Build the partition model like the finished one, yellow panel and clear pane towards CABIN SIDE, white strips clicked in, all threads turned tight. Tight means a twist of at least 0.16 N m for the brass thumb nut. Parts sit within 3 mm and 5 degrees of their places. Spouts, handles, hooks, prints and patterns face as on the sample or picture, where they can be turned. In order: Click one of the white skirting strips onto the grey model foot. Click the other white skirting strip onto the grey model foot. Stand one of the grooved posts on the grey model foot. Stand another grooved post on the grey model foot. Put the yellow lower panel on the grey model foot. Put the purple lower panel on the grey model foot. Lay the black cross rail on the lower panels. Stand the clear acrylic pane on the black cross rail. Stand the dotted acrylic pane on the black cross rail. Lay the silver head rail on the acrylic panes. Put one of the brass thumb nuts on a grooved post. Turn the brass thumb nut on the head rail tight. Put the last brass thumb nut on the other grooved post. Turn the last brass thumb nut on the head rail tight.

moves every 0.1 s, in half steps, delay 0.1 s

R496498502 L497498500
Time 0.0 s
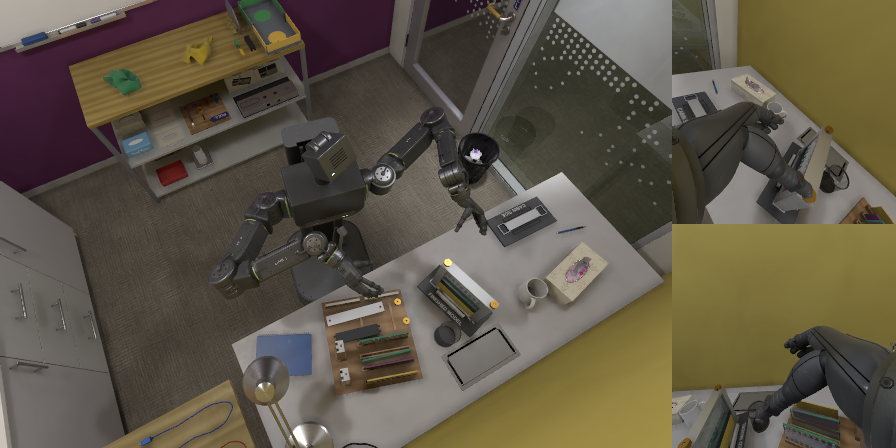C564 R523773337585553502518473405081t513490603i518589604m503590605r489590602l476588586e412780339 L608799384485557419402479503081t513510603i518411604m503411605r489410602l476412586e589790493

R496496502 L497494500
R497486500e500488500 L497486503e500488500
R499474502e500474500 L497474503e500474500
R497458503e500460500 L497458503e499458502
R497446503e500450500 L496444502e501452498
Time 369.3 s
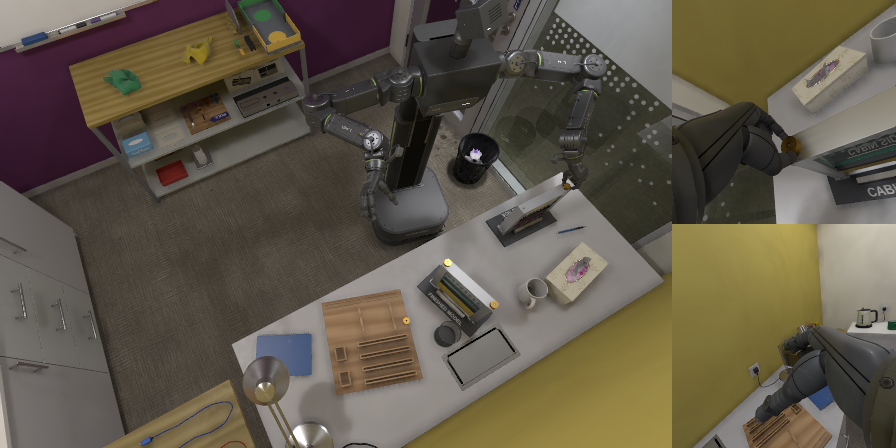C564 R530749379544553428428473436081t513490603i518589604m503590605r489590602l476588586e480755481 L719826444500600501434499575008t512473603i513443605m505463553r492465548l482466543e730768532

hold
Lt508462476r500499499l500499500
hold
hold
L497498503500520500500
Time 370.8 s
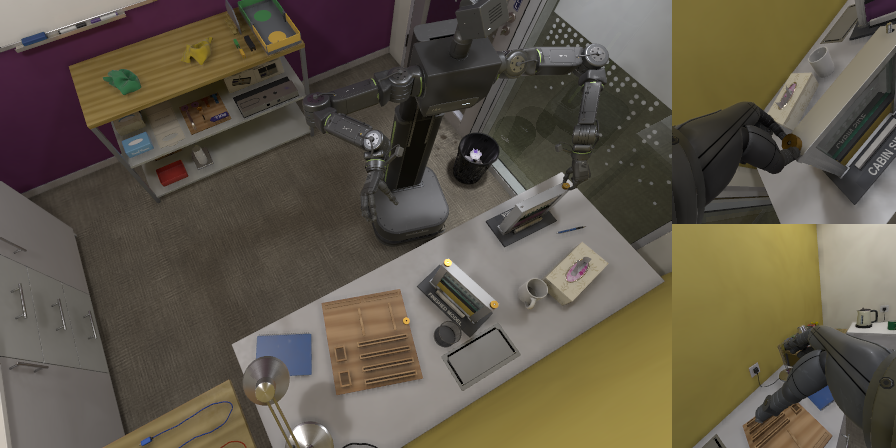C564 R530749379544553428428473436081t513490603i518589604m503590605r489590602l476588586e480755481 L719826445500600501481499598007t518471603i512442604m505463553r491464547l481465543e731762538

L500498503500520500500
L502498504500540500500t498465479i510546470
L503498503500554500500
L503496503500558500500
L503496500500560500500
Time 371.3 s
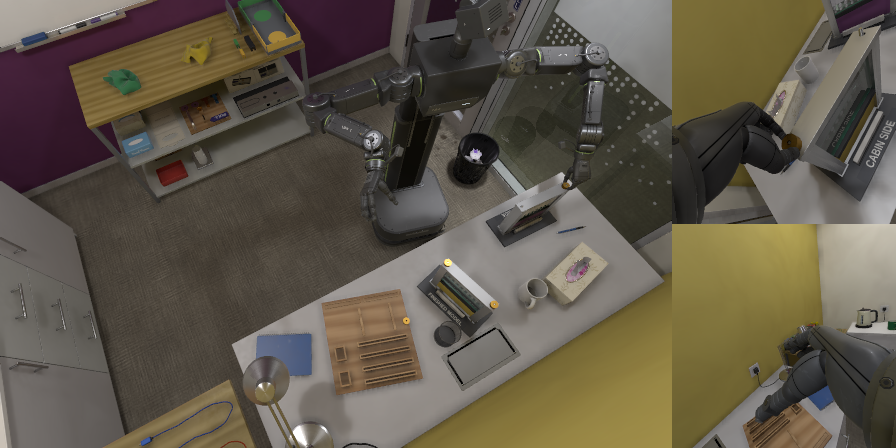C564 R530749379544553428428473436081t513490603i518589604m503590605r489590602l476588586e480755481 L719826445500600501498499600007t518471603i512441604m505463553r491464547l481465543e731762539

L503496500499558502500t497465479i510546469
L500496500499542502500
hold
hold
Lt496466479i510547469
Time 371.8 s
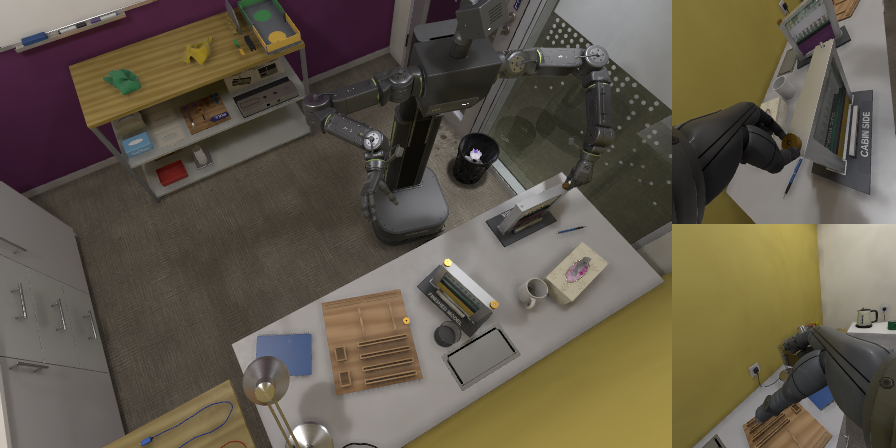C564 R531749379544553428428473436081t513490603i518589604m503590605r489590602l476588586e480755481 L720826444499600501532500595007t518471603i512441604m505463553r491464547l481465543e731763537

hold
hold
L500496503500514500500t494466479i509547468
L500496503500526500500
L500496503500536500500
L500496500500536500500
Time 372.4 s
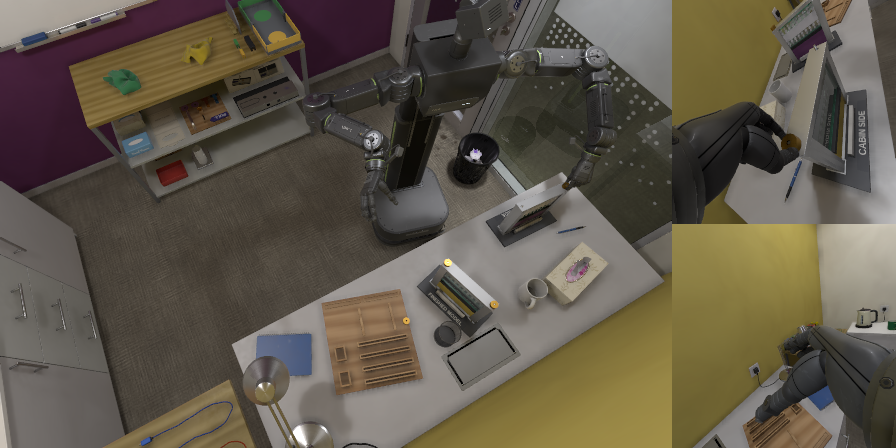C564 R530749379544553428428473436081t513490603i518589604m503590605r489590602l476588586e480755481 L720826444499600501540500592007t516471603i512441604m505463553r491464547l481465543e731763537

L499496502500528500500
hold
hold
hold
Lt494466479i509548467
hold
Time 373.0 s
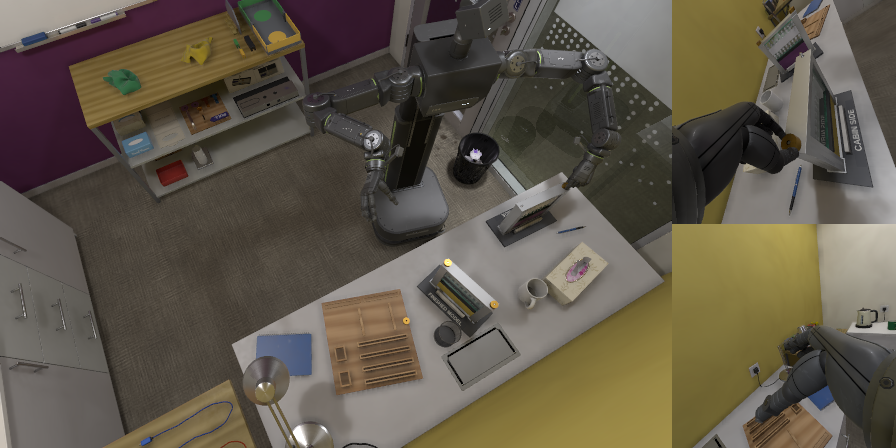C564 R530749379544553428428473436081t513490603i518589604m503590605r489590602l476588586e480755481 L720826444499600501552500585007t517471603i512441604m505463553r491464547l481465543e731765535

Lt496482492i505529489
L499496502t501500500i500501500
Lt500501500i500499500
Li500497500
Lt498501500i500498500
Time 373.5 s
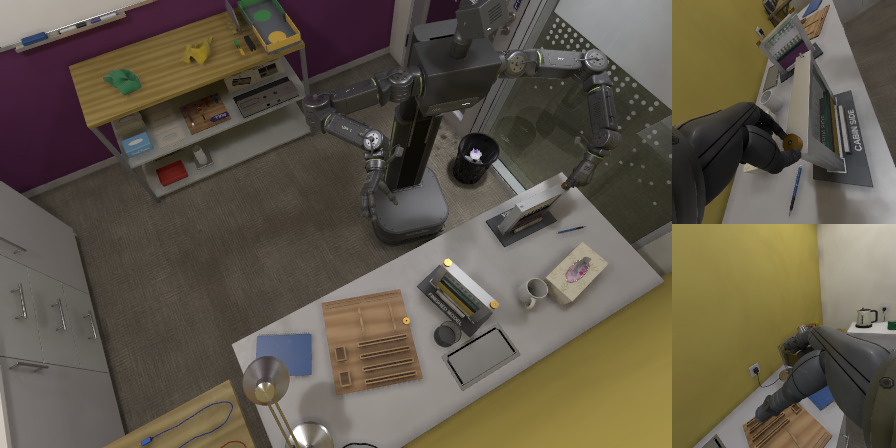C564 R530749379544553428428473436081t513490603i518589604m503590605r489590602l476588586e480755481 L720826444500600501553500585010t518473603i512439605m505463553r491464547l481465543e731765535

Lt499501499i500498500
Lt498511500i500493500m500501503r500502502l500502502
Lt497512501m500500505r500501503l500501502
Li501497500m500500505r500502506l501502504
Lt498504501i501501501m500500505r500500504l501500503
Lt498501500i500503500m500500504r500500502
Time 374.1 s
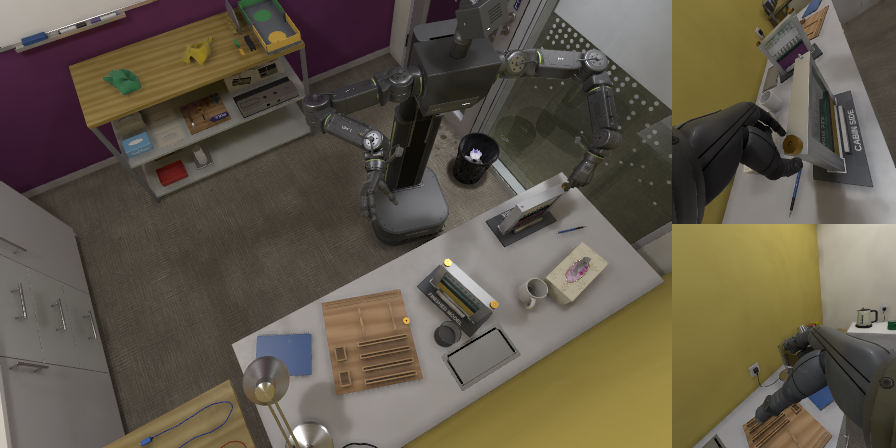C564 R530749379544553428428473436081t513490603i518589604m503590605r489590602l476588586e480755481 L720825444499600501553500585025t514485604i512432605m505463558r491465550l481466545e731765535

L499500502i500503500m500500503r500500502l500500501
L497500500t499500500i500502500m500500502l500500501
Ll500500501
L496498502r500500502l500500501
L496498502l500500501
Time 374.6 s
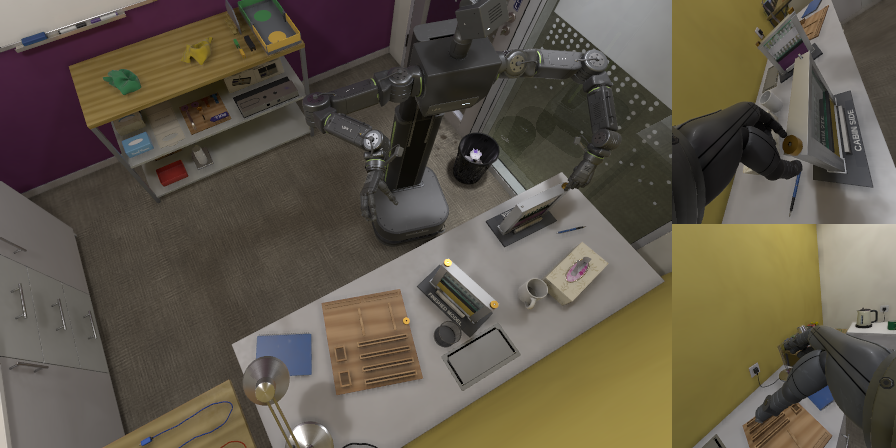C564 R530749379544553428428473436081t513490603i518589604m503590605r489590602l476588586e480755481 L719826444500600501553500585024t513486604i513435605m505463562r491466554l482466548e731766534

L496496502
L497496500
L497490500
L497480500
L499458502
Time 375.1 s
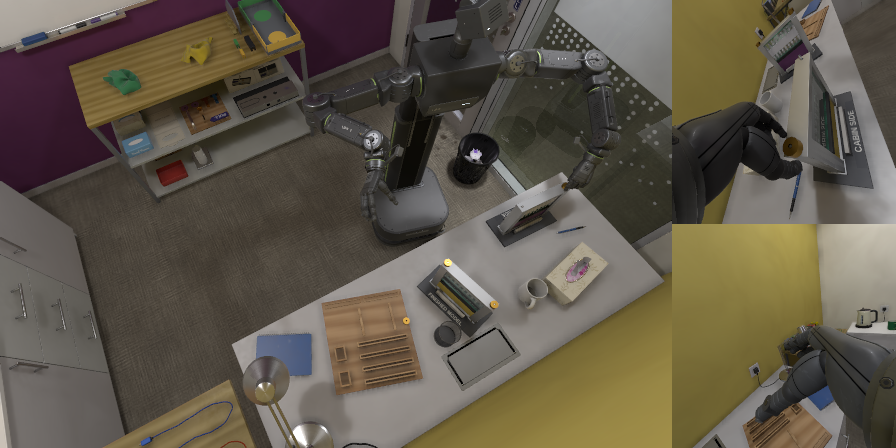C564 R530749379544553428428473436081t513490603i518589604m503590605r489590602l476588586e480755481 L719825444500600501553500585024t513486604i513435605m505463562r491466555l481466549e731766534

L499432502
L501418496495496496500
L506416487485486493500
L509430476476478488500
L511452470470474486500
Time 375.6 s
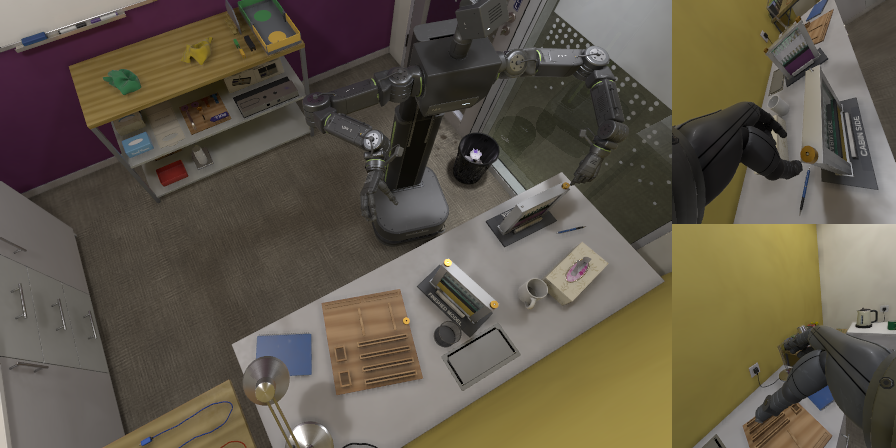C564 R530749379544553427428473436081t513490603i518589604m503590605r489590602l476588586e480755481 L719813443501600498551501586024t513486604i513435605m505463562r491466555l481466549e731762536

L510472469469472485500
L510486469469474485500
L507492472472476487500
L506496477478480489500
L503496484484486492500
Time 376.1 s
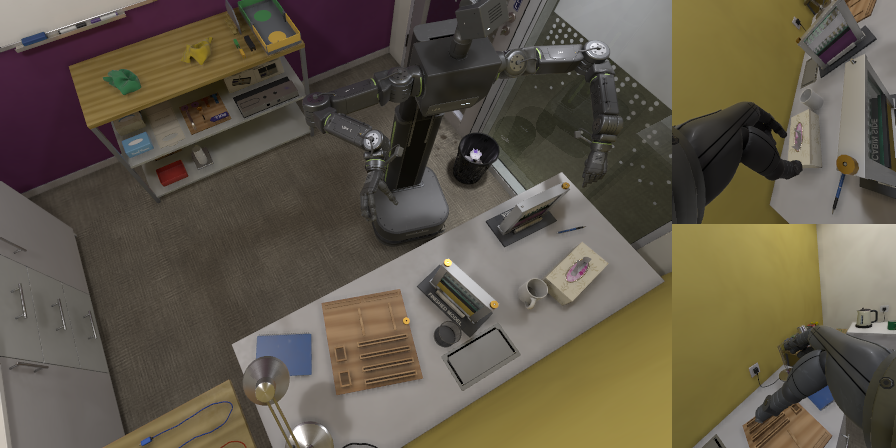C564 R530749379544553428428473436081t513490603i518589604m503590605r489590602l476588586e480755481 L722806435514597479534515593024t513486604i513435605m505463562r491466555l481466549e731759539

hold
hold
hold
L500500503
hold
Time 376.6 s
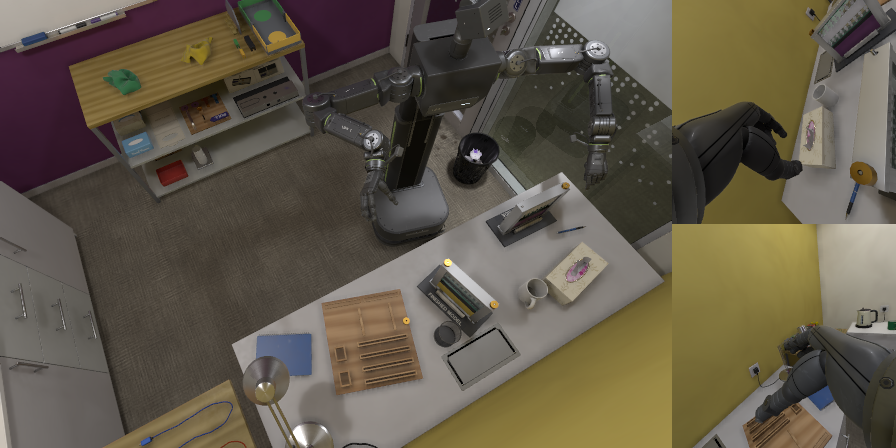C564 R530749379544553428428473436081t513490603i518589604m503590605r489590602l476588586e480755481 L723806433519594473529520593024t513486604i513435605m505463562r491466555l481466549e731759539

hold
B502496499
B504490497
B507483495
L491496498500500500500 B510476493
L491496498 B513468492
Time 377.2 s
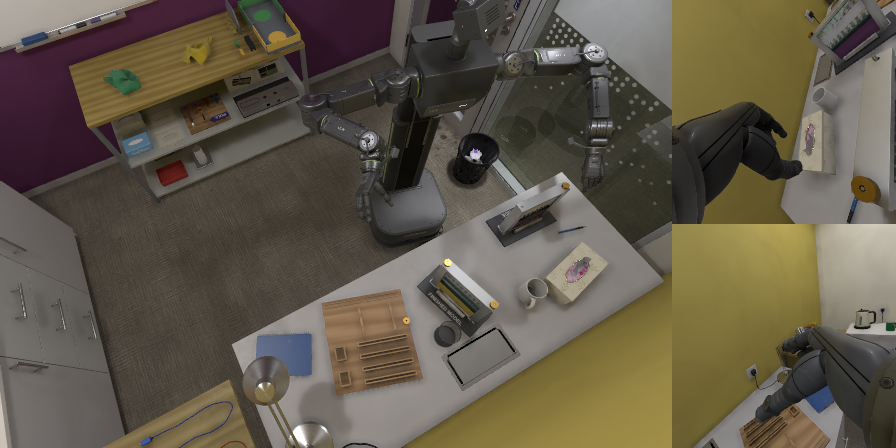C564 R525748377543553427427473437081t513490603i518589604m503590605r489590602l476588586e476755479 L718806429519595473530521593024t513486604i513435605m505463562r491466555l481466549e727760536

B515462490
B517457488
B520451486
B522446485
B523442484
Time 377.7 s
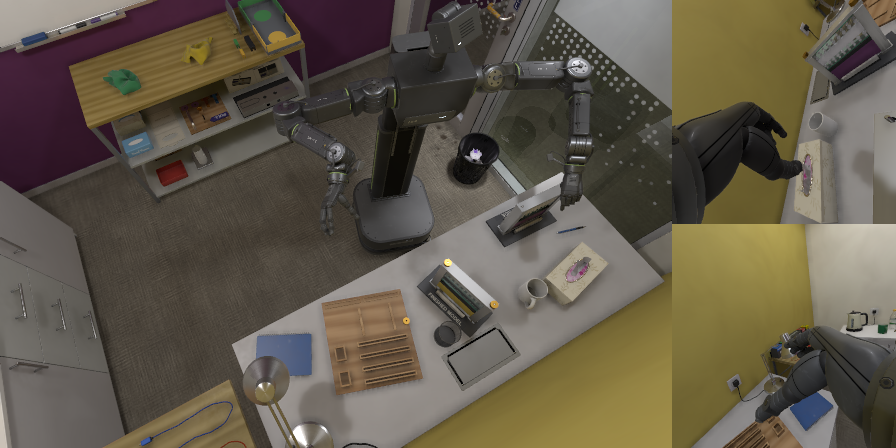C564 R497748367540553425424473440081t513490603i518589604m503590605r489590602l476588586e455755472 L692806410517595472534521592024t513486604i513435605m505463562r491466555l481466549e708760518

B524439483
B525436482
B526434482
B527433481
B527433481
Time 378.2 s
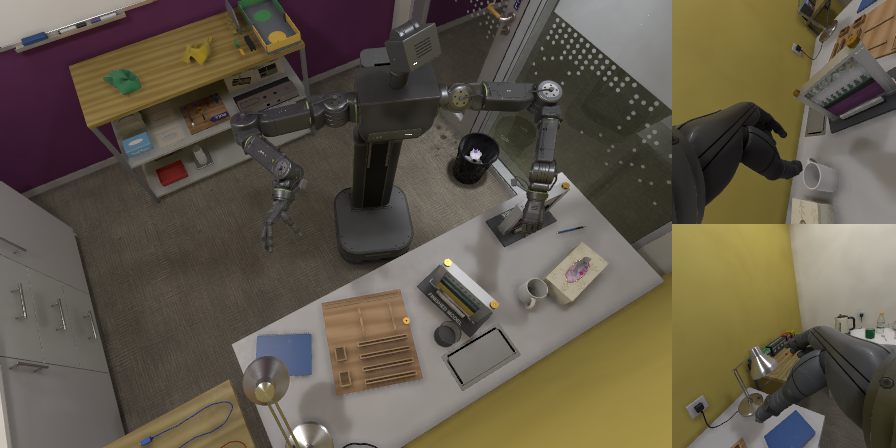C564 R455749354535553423421473445081t513490603i518589604m503590605r489590602l476588586e421755462 L652806385515595471540521589024t513486604i513435605m505463562r491466555l481466549e677759492

B526433481
B526434482
B526436482
B524439483
B523443484
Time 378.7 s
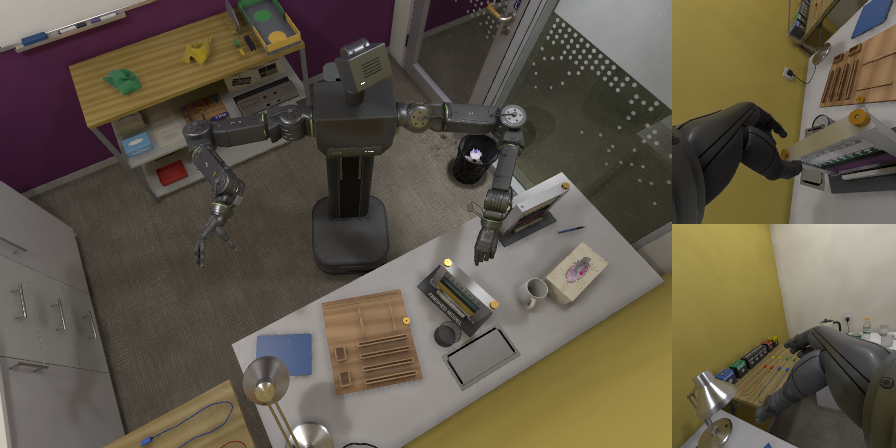C564 R410749344530553420417474451081t513490603i518589604m503590605r489590602l476588586e384755454 L609806360514595470546521586024t513486604i513435605m505463562r491466555l481466549e641759466

B521447486
B520452487
B517457488
B515463489
B512470491
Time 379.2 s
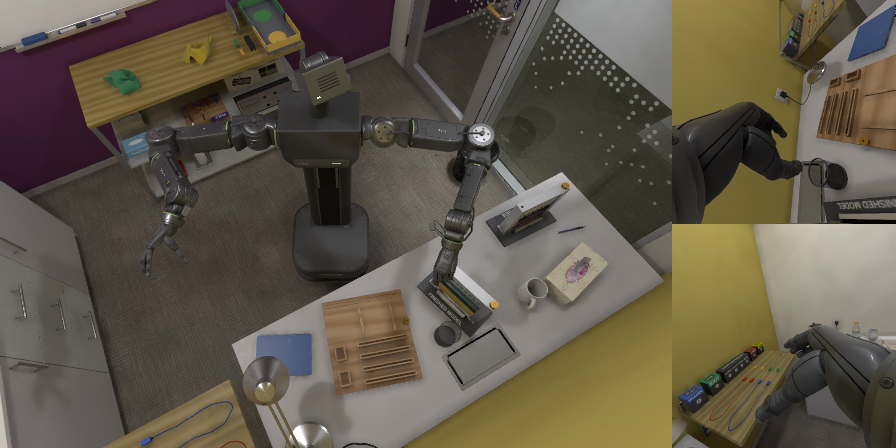C564 R379749339526553419415474455081t513490603i518589604m503590605r489590602l476588586e355755449 L579806346512595470550520584024t513486604i513435605m505463562r491466555l481466549e612759448

B510476494
B507483496
B504490497
hold
hold
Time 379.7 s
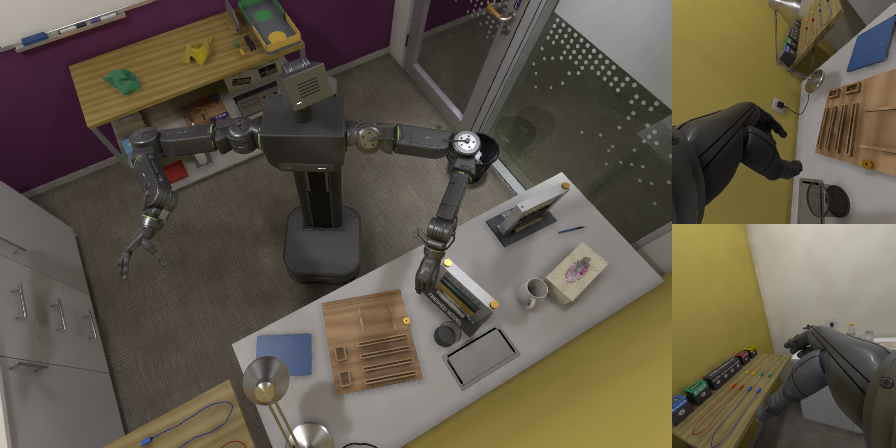C564 R364749337524553419414474457081t513490603i518589604m503590605r489590602l476588586e342755448 L564806339512595469552520583024t513486604i513435605m505463562r491466555l481466549e600759440

hold
hold
hold
hold
hold
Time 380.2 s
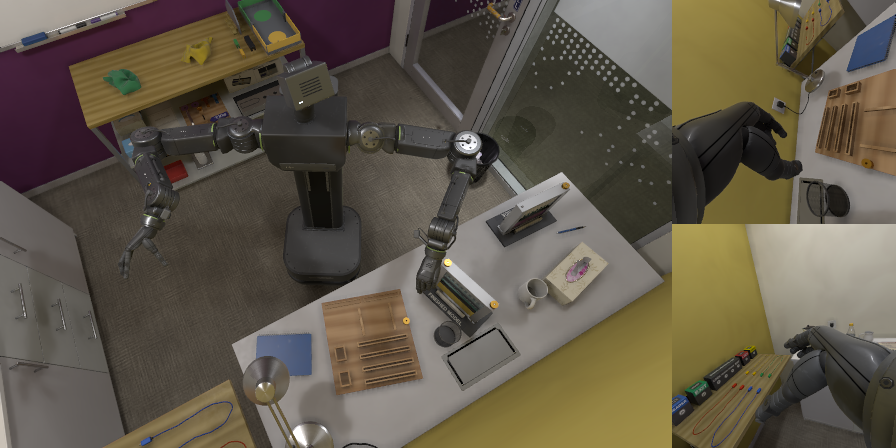C564 R365749337524553419414473457081t513490603i518589604m503590605r489590602l476588586e342755448 L564806339511595469552521583024t513486604i513435605m505463562r491466555l481466549e600759440

hold
hold
L498498496503492503500t500499500i500501500l501501501
L496500489506484505500t501491499i501509499m500500499r500500499l501501500
L494500482509476508500t500498500i500502500m499500500r500501500l501501501
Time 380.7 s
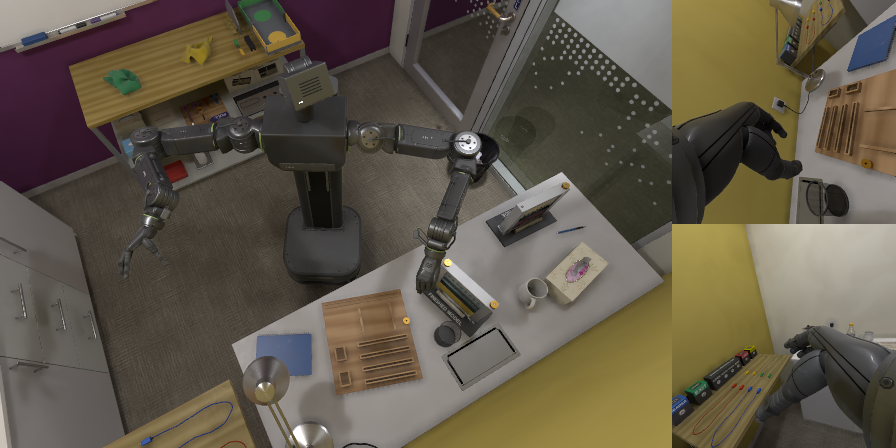C564 R365749337524553419414473457081t513490603i518589604m503590605r489590602l476588586e342755448 L564806339511595471550520584023t513485604i513436605m505463562r491466555l482467550e599760440

L494502479511472509500t500491499i501509499m500500499r500500499l500500499
L492504478512466510500t499503500i499497500m500500501r500500501l500500501
L493506477514464511500
L492512475517462511500t500505501l500500501
L492516475517462511500
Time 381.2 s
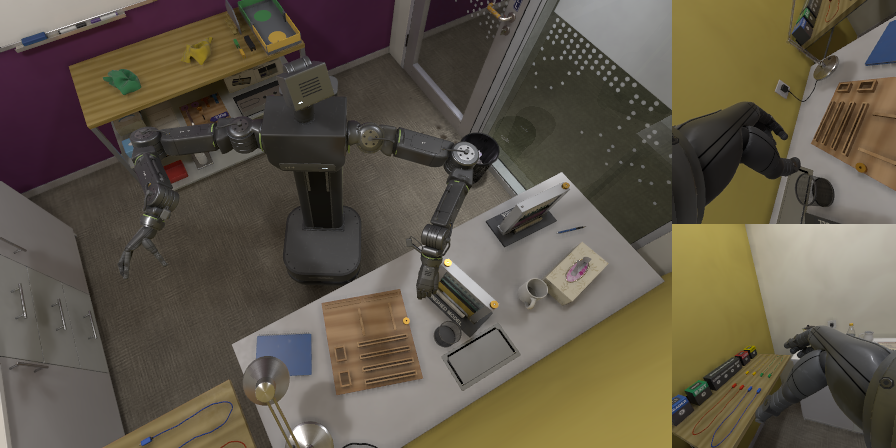C564 R365749337524553419414473457081t513490603i518589604m503590605r489590602l476588586e342755448 L563807334509598482529515595019t512482604i512439605m505463562r491466556l482467550e598765433

L490524474515462513500
L492532475514462511500
L492546475514464511500
L493560477515466510500
L495580481512470507500
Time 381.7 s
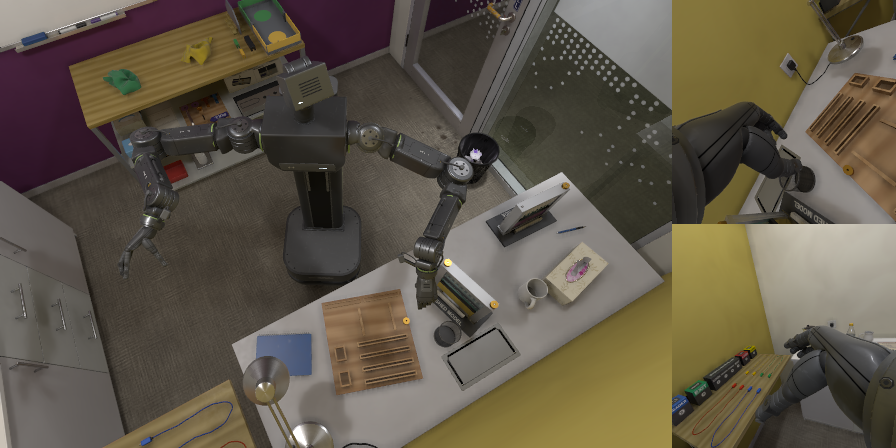C564 R365749337524553419414473457081t513490603i518589604m503590605r489590602l476588586e342755448 L561814329504600495501505600021t513484605i512438605m505463563r491466556l482467550e593773424

L496596486508476506500
L498606493505486504500
L498610499
L500610503
L499608504
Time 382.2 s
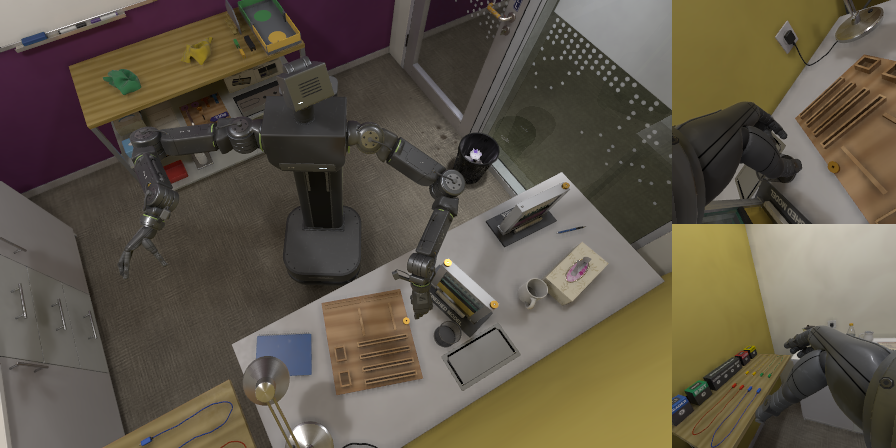C564 R365749337524553419414473457081t513490603i518589604m503590605r489590602l476588586e342755448 L560835326500600501488499599021t513484605i512438605m505463563r491466556l482467550e588782419

L499608504e478538492
L500608503
L500606503
L500604503
L500590503
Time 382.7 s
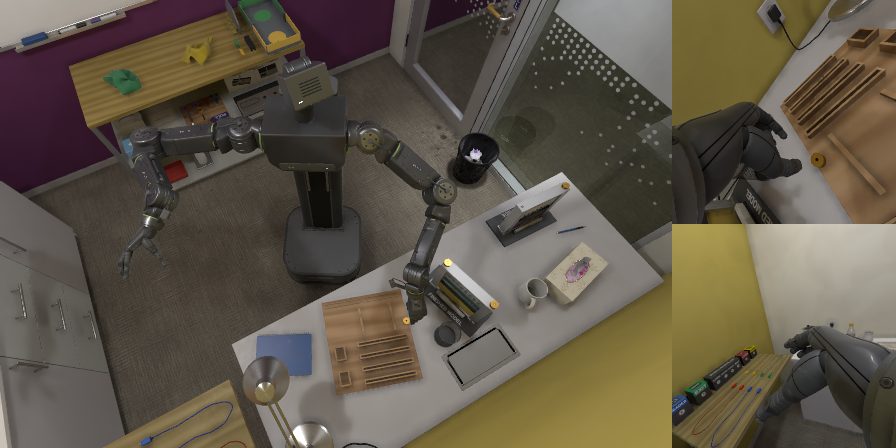C564 R365749337524553419414473457081t513490603i518589604m503590605r489590602l476588586e342755448 L560858327500600501488499599021t513484605i512438605m505463563r491466556l482467550e584790417

L499572504
L500542503
L499520504
hold
hold
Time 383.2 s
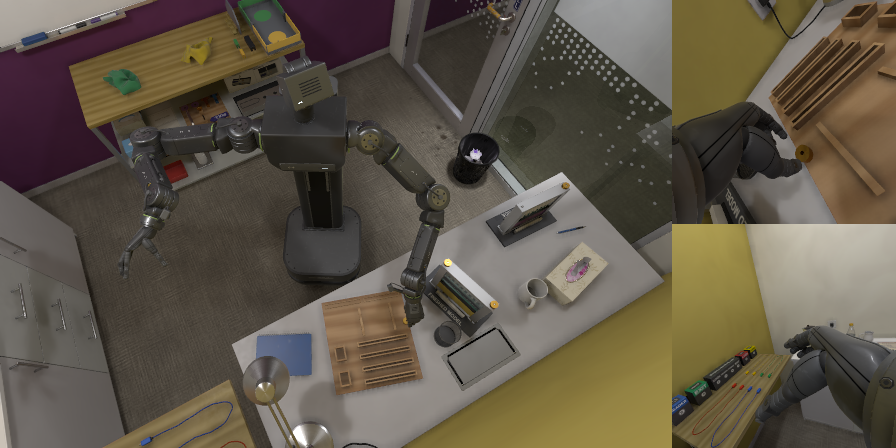C564 R365749337524553419414473457081t513490603i518589604m503590605r489590602l476588586e342755448 L560869327500600501488499599021t513484605i512438605m505463563r491466556l482467550e579796416

hold
L502512501500498500500
L503526500
L503538500499498502500
L502540501
L502536501
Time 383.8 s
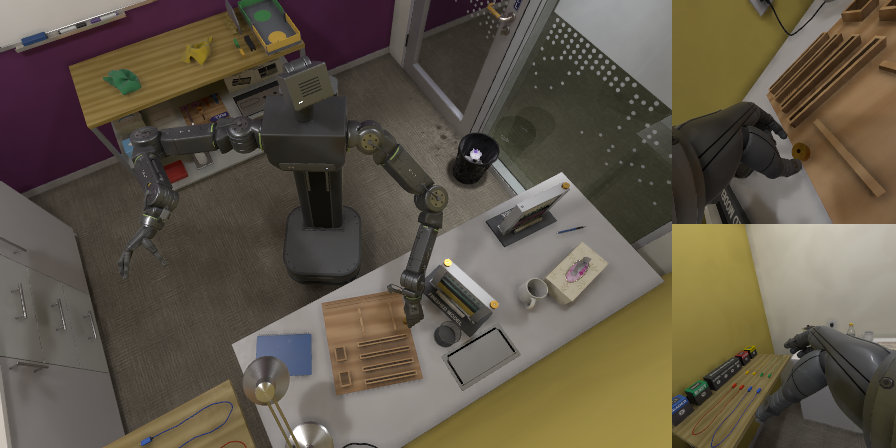C564 R365749337524553419414473457081t513490603i518589604m503590605r489590602l476588586e342755448 L560872327500600501488499599021t513484605i512438605m505463563r491466556l482467550e577798416

L500532503
L500520503
hold
hold
hold
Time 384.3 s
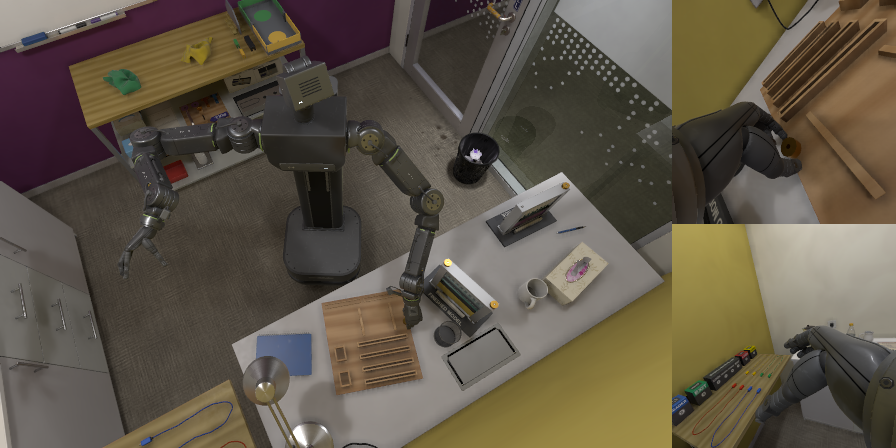C564 R365749337524553419414473457081t513490603i518589604m503590605r489590602l476588586e342755448 L560879327499600500487500599021t513484605i512438605m505463563r491466556l482467550e575801415

hold
hold
L502500501
hold
L500500500
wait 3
Lt500496500i500502501
Lt500493500i500504501
Li500505500
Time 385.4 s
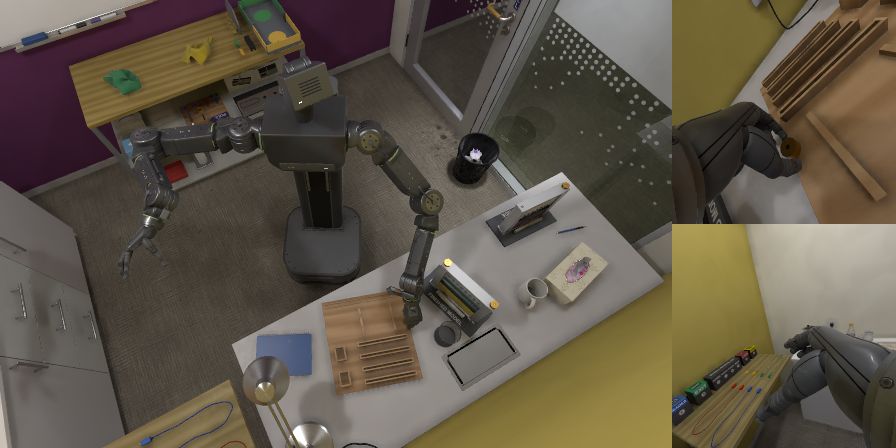C564 R365749337524553419414473457081t513490603i518589604m503590605r489590602l476588586e342755448 L560879327499600500487500599020t513483605i512438605m505463563r491466556l482467550e574801415

Lt500494500i500507500
Lt500495500i501507500
Lt500497499i501505499r500500499
Lt501492497i502508497m500500498r500500498l501500498
Lt501487496i501512496m500500497r500500497
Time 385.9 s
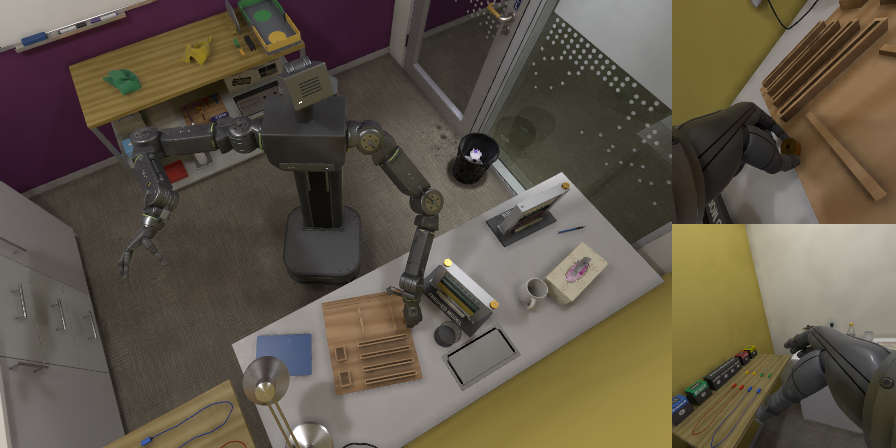C564 R365749337524553419414473457081t513490603i518589604m503590605r489590602l476588586e342755448 L560879327499600500487500599013t513478605i513443606m505463563r491466556l482467550e574801415

Li501511497l501500498
Li501511497m500500497r500500498l501500498
Lt501492498i501507498r500500498l501500498
Lt501495499i500505499m500500497r500500498l500500498
Lr500500498l500500498
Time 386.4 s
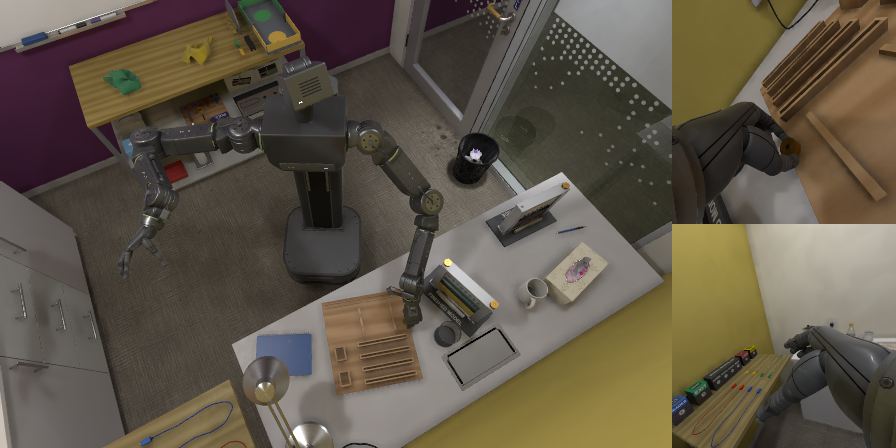C564 R365749337524553419414473457081t513490603i518589604m503590605r489590602l476588586e342755448 L560879327499600500487500599012t512477604i513443605m505463558r492466552l483467547e574801415

Li501505499m500500498r500499498l500499499
hold
L502490501
L502478501
L502456501
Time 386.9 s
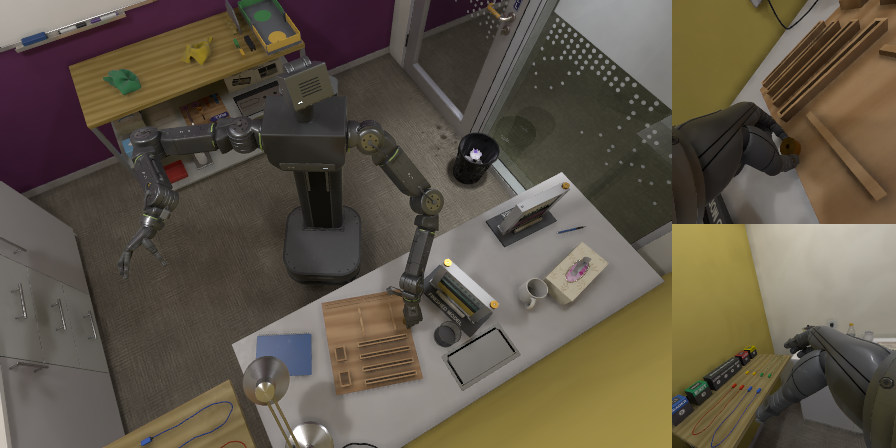C564 R365749337524553419414473457081t513490603i518589604m503590605r489590602l476588586e342755448 L560879326500600500487500599012t512477604i513443605m505463556r492465550l482466546e574801415

L500434503
L499412502e536458506
L499392502e541448507
L500378500t502493499i501507499
L502372501t502492498i501508498m500500499r500499499l500499499
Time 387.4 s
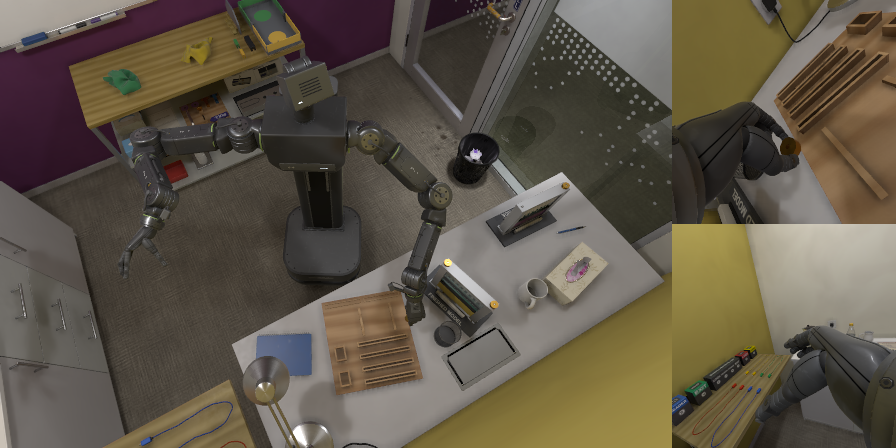C564 R365749337524553419414473457081t513490603i518589604m503590605r489590602l476588586e342755448 L560863326500600500487500599012t512477604i513443605m505463556r492465550l482466546e581795417

L500370500t502491498i501509498r500499498
L499368502t501490497i501510497m500499498l500499498
L500370503t501488497i501511497r500499498
L502368504500498500500m500499498
L502370510500494500500l500500499
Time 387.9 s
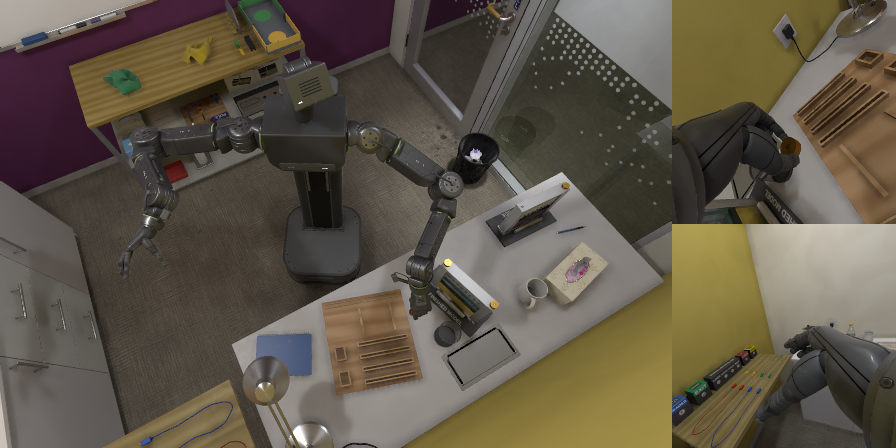C564 R365749337524553419414473457081t513490603i518589604m503590605r489590602l476588586e342755448 L560836326500600500487500599012t513477604i513444605m505462554r492464548l482465543e587784418

L504372521500490500500
L507384536502484501500
L511404553503474500500
L513430560503470500500
L511460556503472500500
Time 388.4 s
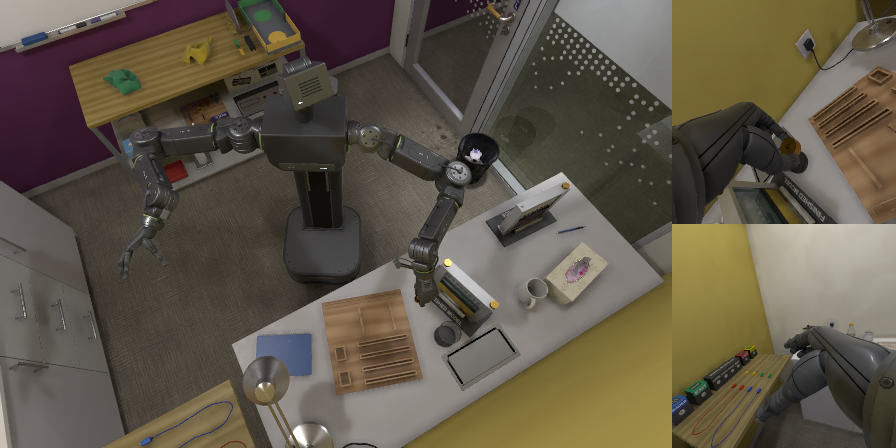C564 R365749337524553419414473457081t513490603i518589604m503590605r489590602l476588586e342755448 L562812332500600500476500597012t513477604i512444605m505462553r492464547l482465543e592775421

L508480540502480501500
hold
L502498510t501490498i502509498
Lt500494499i501506499
Lt500495499i500505499m500501501r500500501l500500501
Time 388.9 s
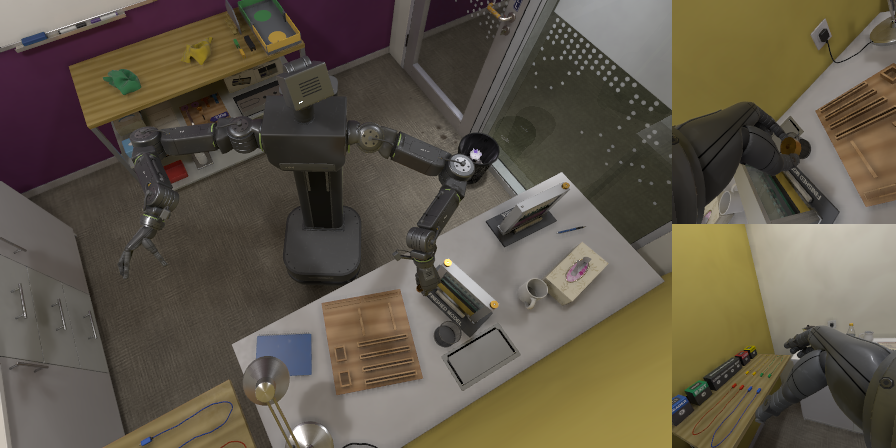C564 R365749337524553419414473457081t513490603i518589604m503590605r489590602l476588586e342755448 L563808339499600501465499594012t513477605i513443605m505462553r492464547l482465543e594771425

Li500505499m500501502r500501501
Lm500501503r500501502l501501502
hold
B499502501
B496509504
